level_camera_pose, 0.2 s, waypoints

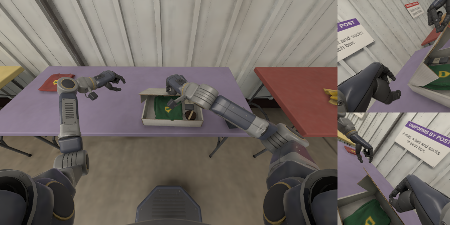R 0 407 449, -27 86 43, -45 -50 74, 0, tips 14 39 123, 19 50 125, 7 44 68, -10 41 61, -21 40 55. L -262 438 528, 35 84 42, -54 55 -64, 17, tips 15 -24 125, 15 -69 126, 6 -43 74, -10 -40 66, -21 -39 59. Base. Camera 685, 0 79 61, 100 0 0
R500602362473586543455450574000t500500500i500500500m500500500r500500500l500500500 L434610382535584542446555436017t500500500i500500500m500500500r500500500l500500500 B500500500

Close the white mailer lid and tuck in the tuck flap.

R500603361474586543456449574000t500502499i500502500 Lt500501500
